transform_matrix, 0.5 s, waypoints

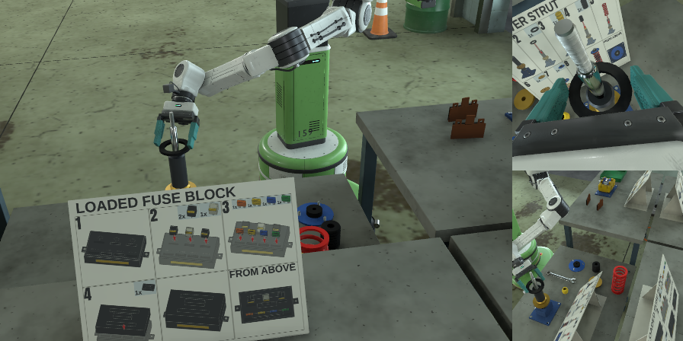R 509 -635 298, 69 -39 -61, -50 -86 -1, 92. Base. Camera 1956 -813 1079, -82 24 -53, 30 95 -4
matrix: 0.524 -0.504 0.687 0.509 -0.314 -0.864 -0.395 -0.635 0.792 -0.009 -0.610 0.298; gripper: 0.092
base: 0.000 0.000 0.000

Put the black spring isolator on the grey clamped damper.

matrix: 0.524 -0.509 0.682 0.510 -0.308 -0.861 -0.405 -0.635 0.794 0.002 -0.608 0.156; gripper: 0.087
